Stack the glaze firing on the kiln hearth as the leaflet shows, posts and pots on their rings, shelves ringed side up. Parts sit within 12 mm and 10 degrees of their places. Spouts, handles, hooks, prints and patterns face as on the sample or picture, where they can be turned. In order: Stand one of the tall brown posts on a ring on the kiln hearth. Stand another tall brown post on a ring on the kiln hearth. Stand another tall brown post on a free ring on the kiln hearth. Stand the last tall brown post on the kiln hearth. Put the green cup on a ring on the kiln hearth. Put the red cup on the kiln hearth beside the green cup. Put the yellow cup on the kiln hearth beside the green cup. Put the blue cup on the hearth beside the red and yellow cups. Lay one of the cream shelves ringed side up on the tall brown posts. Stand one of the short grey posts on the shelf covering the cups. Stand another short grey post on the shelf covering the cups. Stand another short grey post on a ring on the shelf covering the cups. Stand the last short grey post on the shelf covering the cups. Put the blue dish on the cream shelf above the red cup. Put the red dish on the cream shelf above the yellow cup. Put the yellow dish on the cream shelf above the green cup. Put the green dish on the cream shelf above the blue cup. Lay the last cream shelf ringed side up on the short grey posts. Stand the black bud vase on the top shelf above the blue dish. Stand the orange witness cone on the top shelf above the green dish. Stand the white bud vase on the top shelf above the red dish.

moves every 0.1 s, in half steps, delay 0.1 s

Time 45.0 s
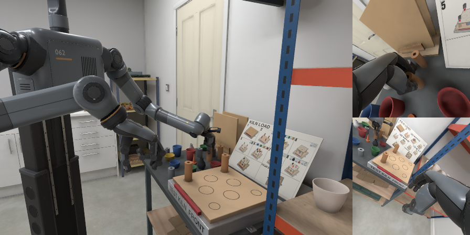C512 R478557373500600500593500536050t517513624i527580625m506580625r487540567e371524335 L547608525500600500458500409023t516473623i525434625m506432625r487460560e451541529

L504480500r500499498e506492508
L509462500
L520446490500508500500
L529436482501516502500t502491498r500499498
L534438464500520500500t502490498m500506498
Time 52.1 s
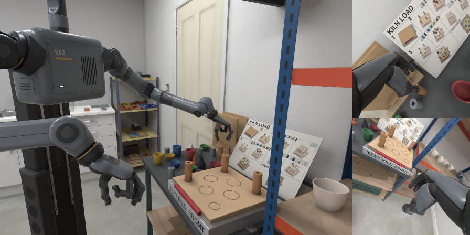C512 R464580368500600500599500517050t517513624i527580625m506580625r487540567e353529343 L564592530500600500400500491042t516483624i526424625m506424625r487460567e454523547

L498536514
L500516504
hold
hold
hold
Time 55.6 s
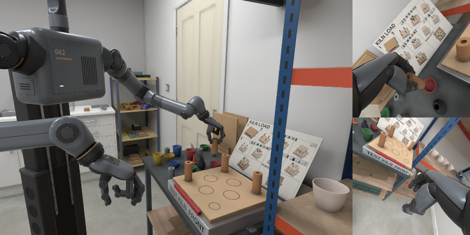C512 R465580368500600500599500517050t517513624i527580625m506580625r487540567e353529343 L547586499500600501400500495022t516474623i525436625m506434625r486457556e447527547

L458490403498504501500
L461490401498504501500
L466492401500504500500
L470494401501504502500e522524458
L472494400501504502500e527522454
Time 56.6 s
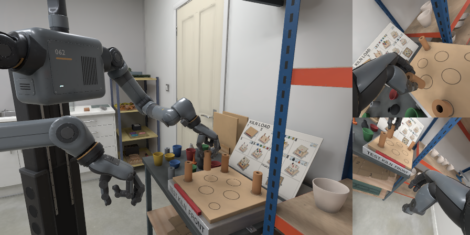C512 R464580368500600500599500517050t517513624i527580625m506580625r487540567e353529343 L531582443500600500400500503022t516474623i525436625m506434625r486457556e457541519

L496496395500504500500
L499498396498504501500
L501498395498504501500
L503500399500504500500
L504504407500504500500
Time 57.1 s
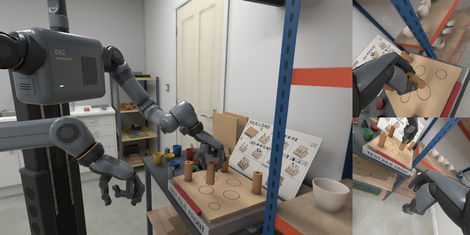C512 R465580368500600500599500517050t517513624i527580625m506580625r487540567e353529343 L531581414500600500400500506022t516474623i525436625m506434625r486457556e465541496

L503512423
L502518439497502499500
L500526462
L501528484e502496486
L500520496t501488498i500505499m500507498
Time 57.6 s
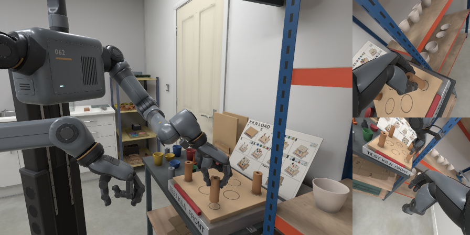C512 R464580368500600500599500517050t517513624i527580625m506580625r487540567e353529343 L531587399500600500400500508022t516474623i525436625m506434625r486457556e466538483

Lt501487497m500508498
Lt501490498i500504499m500506498
hold
hold
L501506502
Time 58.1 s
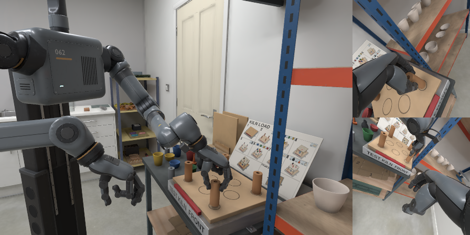C512 R464580368500600500599500517050t517513624i527580625m506580625r487540567e353529343 L531588399500600499400500508023t517474624i525436625m506434625r486457556e466538483

L500512504
L500514504
L501512502502500499500t500493498i500503499m500505498
L500506500t500498500i500501500m500502500
L498502501t500501500i500499500m500499500
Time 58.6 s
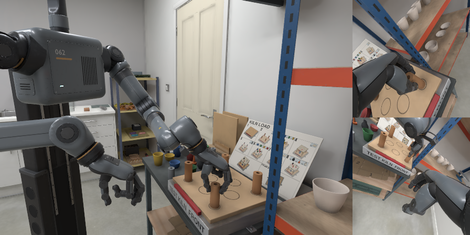C512 R464580368500600500599500517050t517513624i527580625m506580625r487540567e353529343 L531591400500600500400500508023t517475624i525436625m506434625r486457556e466539483

Li500498500m500498500
L501504502t500501500i500498500m500497500
Lt500502500i500497500m500497500
Lt500505500i501493500m500494500r500501502
Lt500504500m500496500r500501505
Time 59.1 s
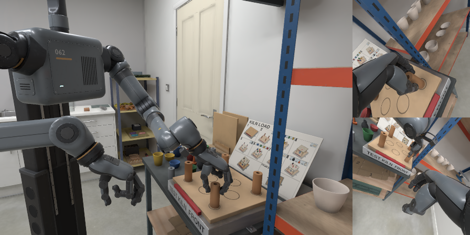C512 R465580368500600500599500517050t517513624i527580625m506580625r487540567e353529343 L532592400500600500400500508031t516478624i525431625m506430625r486457556e466539483

Lt500502500r500503506
L500490500i500499500r500502506
L498468501500496500500t500499500r500501505
L497452508500492500500t500502500i500497500m500497500r500500504
L494450520500488500500t500508500i501492500m500492500
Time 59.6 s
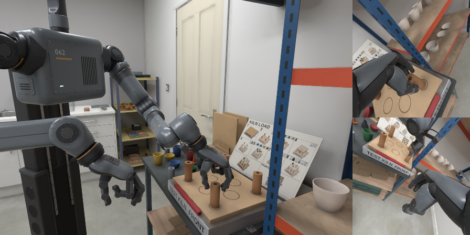C512 R465580368500600500599500517050t517513624i527580625m506580625r487540567e353529343 L531586400500600500400500505036t516480624i526427625m506427625r487460565e466539484

L490458538500484500500t500513500i501487500m500487499
L483470561500478500500t500514500i501487500m500487499r500500501
L478478584501474502500i501491500e482518555
L474486599501472502500
L472494604500470500500
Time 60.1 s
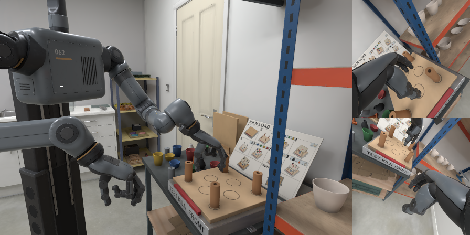C512 R464580368500600500599500517050t517513624i527580625m506580625r487540567e353529343 L526577419500600500401500484067t516495624i527412625m506412624r487460567e462543496

L473498606502468499500
L476502607503470501500
L478508606501470502500e460510561
L480512607501468502500e460506559
L482520606501468502500e455506555
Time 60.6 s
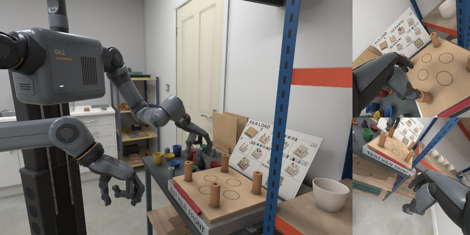C512 R464580368500600500599500517050t517513624i527580625m506580625r487540567e353529343 L520578448500600499410500455068t516496624i527411625m506411624r487460567e450547513

L485530603503470501500e453504549
L486540591502472499500e455502541
L489550574500474500500
L490564554500476500500
L491570533502478499500
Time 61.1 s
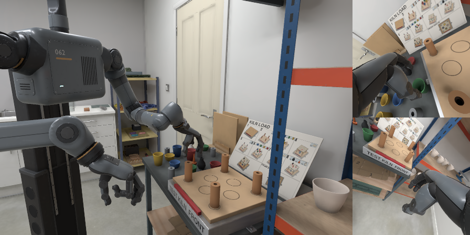C512 R464580368500600500599500517050t517513624i527580625m506580625r487540567e353529343 L517591471500600499425500434068t516496624i527411625m506411624r487460567e438548523

L494564516503486501500
L498548505
L499526503500498500500
hold
hold
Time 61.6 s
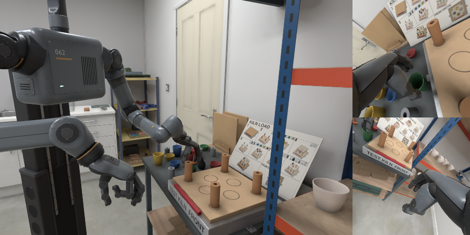C512 R465580368500600500599500517050t517513624i527580625m506580625r487540567e353529343 L516601474500600500430500429068t516496624i527411625m506411624r487460567e436549521

hold
L501514497
L501530497e504498500
L500534500
L501530502t501499500i500502500m500503501
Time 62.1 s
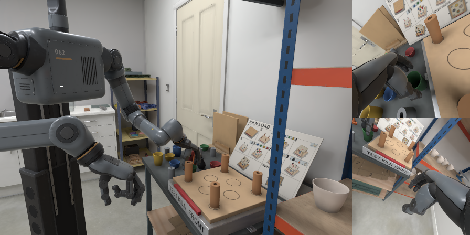C512 R465580368500600500599500517050t517513624i527580625m506580625r487540567e353529343 L516606473500600500430500429068t516496624i527411625m506411624r487460567e437549521

R500500500 L500522500t501497500i500504500m500505501
L500514500i500504500m500505500
Lt500496500i500504500m500505500
L500502500t500496500i500505500m500505500
L500500500m500505500
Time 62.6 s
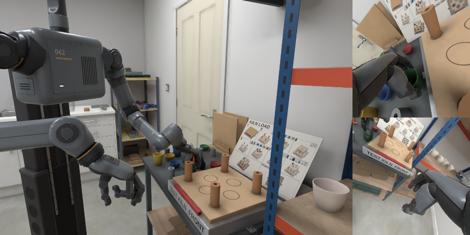C512 R465580368500600500599500517050t517513624i527580625m506580625r487540567e353529343 L516610473500600500430500429058t517492624i527417625m506418625r487460567e436550520

Lt500496500i500505500m500505500
Lt500496500i500505500m500506500
Lt500496500i500505500m500506500
Lt500501500i500505500m500502500
Li499505500m500500499
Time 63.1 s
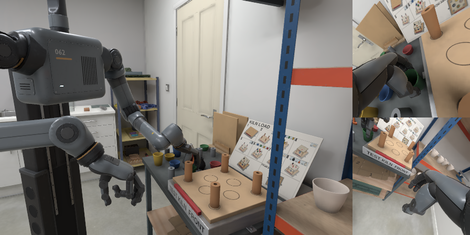C512 R465580368500600500599500517050t517513624i527580625m506580625r487540567e353529343 L516610473500600500430500429048t517489624i526424625m506424625r487460567e436550520

Li499505500
Li500502500
Lt500495500m500503500
Lt500490499i500502499m500505499r500500498
L500496500t500488499i500504499m500506499r500500497
L498480501t500490499m500505499
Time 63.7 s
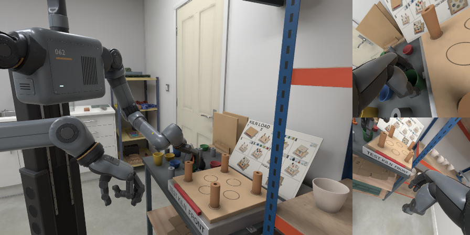C512 R465580368500600500599500517050t517513624i527580625m506580625r487540567e353529343 L516610473500600500430500429046t517488624i526426625m506425624r487460565e436550520

L496460502i500506499m500506499r500500497
L496440497r500500497
L498428492r500500497
L506432480r500500497e520498495
L516444464i500503500r500500497
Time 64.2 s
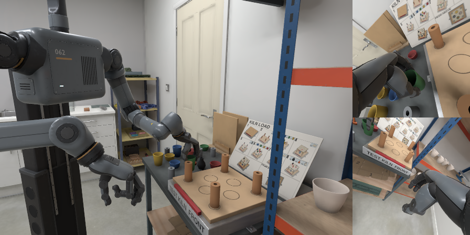C512 R464580368500600500599500517050t517513624i527580625m506580625r487540567e353529343 L516594471500600500430500429044t517488624i526428624m506426625r487460561e438549521

L532456447
L547468431t501491500r500499498
L559478423
L569486422
L578492432r500499499e570472429
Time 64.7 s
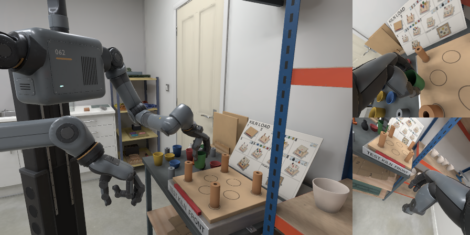C512 R465580368500600500599500517050t517513624i527580625m506580625r487540567e353529343 L530586453500600501430500429044t517488624i526428625m506426625r487459558e453548503

L586496443
L589500455
L586504461
L572506470
L558510477
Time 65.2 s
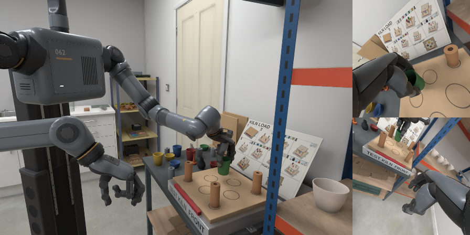C512 R465580368500600500599500517050t517513624i527580625m506580625r487540567e353529343 L552586440499600501430500429044t517488624i526428625m506426625r487458557e469536484

L538520486
L520526495
L507520501
hold
hold
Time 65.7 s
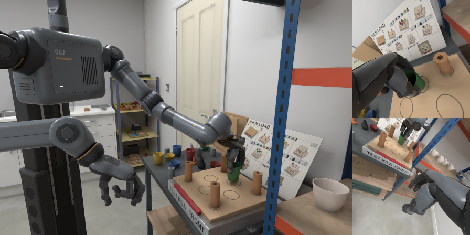C512 R465580368500600500599500517050t517513624i527580625m506580625r487540567e353529343 L558591438500600501430500429044t517488624i526428625m506426625r487458557e472532479

hold
L503508501
L508514503
L505514502
L503512501t500494500m500504499r500499499
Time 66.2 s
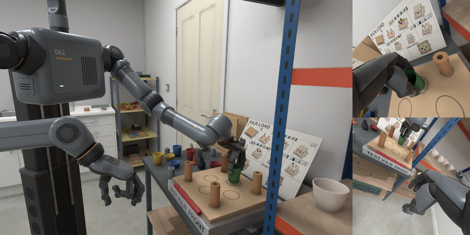C512 R465580368500600500599500517050t517513624i527580625m506580625r487540567e353529343 L559593438500600501430500429044t517488624i526428625m506426625r487458557e472532478

L500508500t500498500i500501500m500501500r500499500
L500504500t500501500i500499500m500499500r500501500
Lt500501500i500498500m500498500r500501501
Lt500502500i500498500m500498500
Lt500502500i500497500m500497500
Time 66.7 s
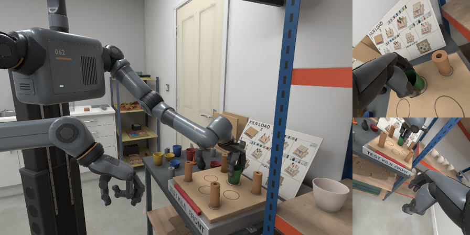C512 R464580368500600500599500517050t517513624i527580625m506580625r487540567e353529343 L559594438500600501430500429048t517490624i526426625m506424625r487458557e472532477

Lt500505500i501493500m500493500r500500501
Lt500505500i501489500m500491500r500501505
Lt500502500r500501505
Lt500499500r500501506
L496484500r500500505
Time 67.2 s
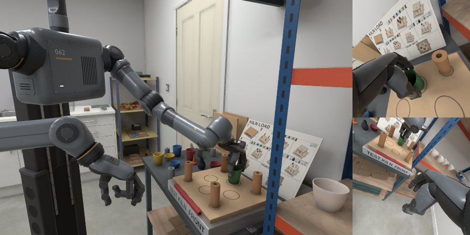C512 R465580368500600500599500517050t517513624i527580625m506580625r487540567e353529343 L559595438500600501430500429062t517494624i527415625m506414625r487460563e472532477

L493462499
L486446502498498501500r500500502
L473440508500494500500t500501500i500498500m500498500e497512530
L464450522500490500500t500503500i500496500m500497500
L462464536500490500500m500497500
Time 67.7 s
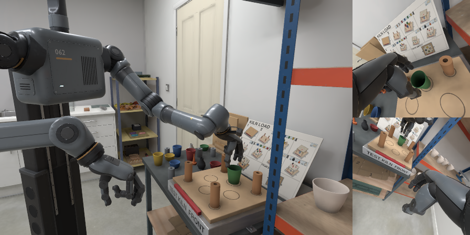C512 R465580368500600500599500517050t517513624i527580625m506580625r487540567e353529343 L553582440500600500433500426064t517494624i527413625m506413625r487460566e470535484

L461480557501490502500
L459494577501488502500
L459504591500486500500
L461512594500484500500
L463518595501484502500
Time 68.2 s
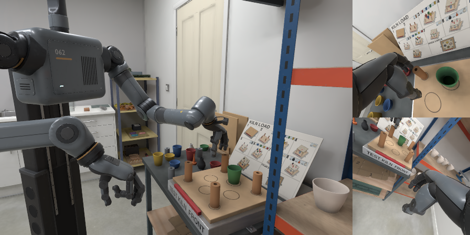C512 R465580368500600500599500517050t517513624i527580625m506580625r487540567e353529343 L542580461500600499442500418068t517495624i527411625m506411625r487460566e460544501

L465520594503486501500e460516564
L466522596503486501500e458512565
L468524595500486500500e454508557
L468526595500486500500
L468528595501486502500
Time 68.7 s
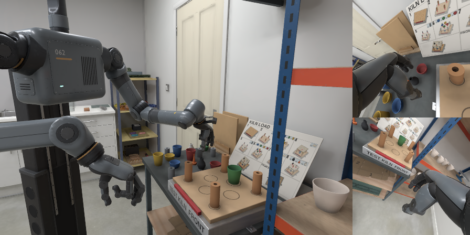C512 R465580368500600500599500517050t517513624i527580625m506580625r487540567e353529343 L533586488500600500454500411068t517495624i527411625m506411625r487460566e448547517

L467528593501486502500
L467528593500486500500
L469528593502486499500
L468528591502486499500e457492540
L471528583500486500500e462490536
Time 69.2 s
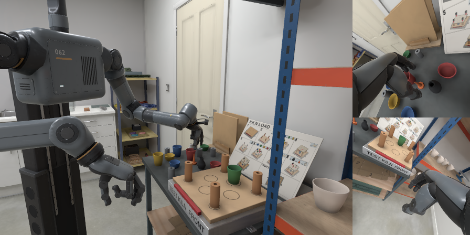C512 R465580368500600500599500517050t517513624i527580625m506580625r487540567e353529343 L525594514500600500466500406068t517495624i527411625m506411625r487460566e434546529

L475526574500488500500e468492526
L478524557500490500500e476496518
L484526541500492500500
L491520522
L497508508
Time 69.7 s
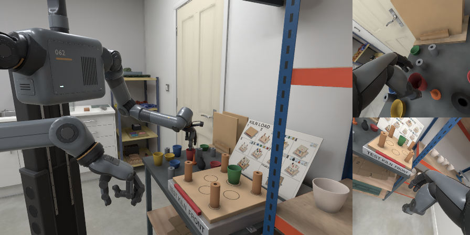C512 R465580368500600500599500517050t517513624i527580625m506580625r487540567e353529343 L520601528500600499474499403068t517495624i527411625m506411625r487460566e428545534

hold
hold
L500502500
L498516501
L499530503
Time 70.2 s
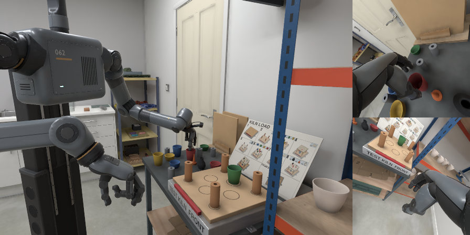C512 R465580368500600500599500517050t517513624i527580625m506580625r487540567e353529343 L520603528500600500474500403068t517495624i527411625m506411625r487460566e428545534

L501534502
L500532500t500499500i500502500m500503500
L500524500t500497500i500504500m500505500
L500514500m500505500
Lt500497500i500504500m500505500
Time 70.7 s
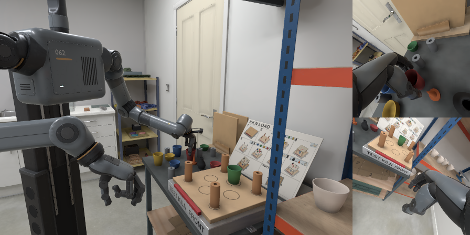C512 R465580368500600500599500517050t517513624i527580625m506580625r487540567e353529343 L520610529500600500474500403062t517493624i527414625m506415625r487460566e428546532

Lt500497500i500504500m500505500
Li500504500m500505500
Lt500497500i500505500m500505500
L500500500t500497500i500505500m500505500
Lt500497500i500505500m500505500
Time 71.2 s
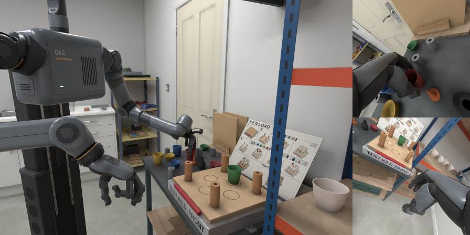C512 R465580368500600500599500517050t517513624i527580625m506580625r487540567e353529343 L520610529500600500474500403052t517490624i526421625m506422625r487460566e428546532

Lt500496500i500505500m500505500
Lt500501500i500505500m500500499
Li499506500
Li500503500
Lt500495500i500501500m500503500
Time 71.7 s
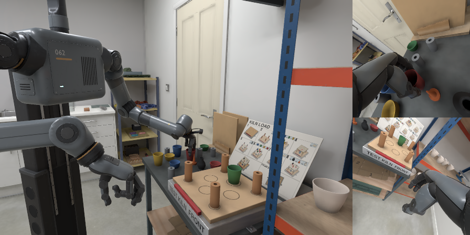C512 R465580368500600500599500517050t517513624i527580625m506580625r487540567e353529343 L520610529500600500474500403049t517491624i526427625m506424624r487460566e428546532

Lt500489499i500502499m500505499r500500498
L500496500t501487499i500503499m500506499r500500497
L500480500t501490499i500504499
L501460497i500505499m500506499r500500497
L502438490501504502500r500500497e502490513
L504422480500508500500e505490515
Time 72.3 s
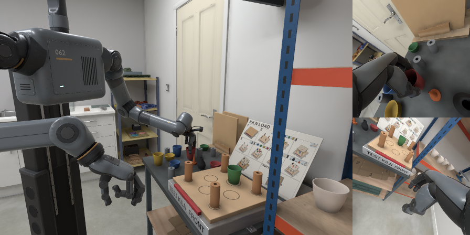C512 R465580368500600500599500517050t517513624i527580625m506580625r487540567e353529343 L520604528500600500474500404046t517489624i526427625m506425624r487460563e428545534

L506424466500508500500r500500497e512496506
L509434449501508502500e521500492
L516448426500510500500r500499497e534504479
L519464409500510500500
L521478401501510502500
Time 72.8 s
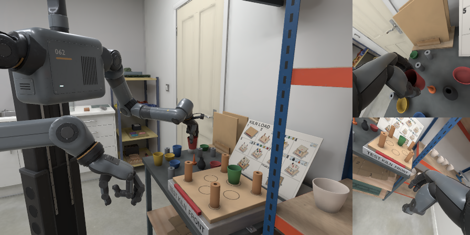C512 R465580368500600500599500517050t517513624i527580625m506580625r487540567e353529343 L523586514500600500466500406045t517488624i526427624m506425624r487459558e435546530

L521486397500510500500m500506499r500499499
L521492395500512500500
L521494397500512500500
L523496396498510501500e549500445
L523498396498510501500
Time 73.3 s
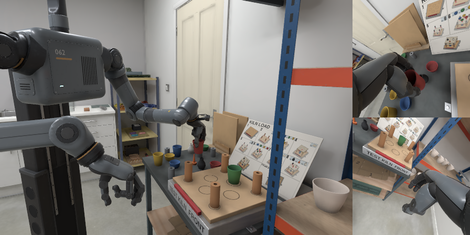C512 R465580368500600500599500517050t517513624i527580625m506580625r487540567e353529343 L528583485500600500456500410045t517488624i526427624m506426625r487458557e448548515

L521500397500512500500
L521500395499512498500
L519502400497510499500
L517506410498510501500
L516514426500508500500
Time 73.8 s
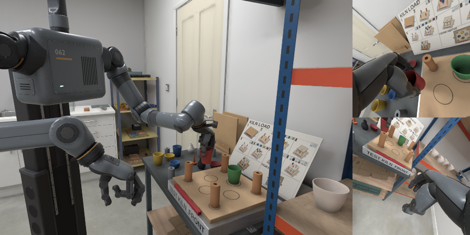C512 R465580368500600500599500517050t517513624i527580625m506580625r487540567e353529343 L534584457500600500447500415045t517488624i526428624m506426625r487458557e457546497

L513522443499506498500
L506530466
L502532486498502501500e504498494
L500520496
L501506502
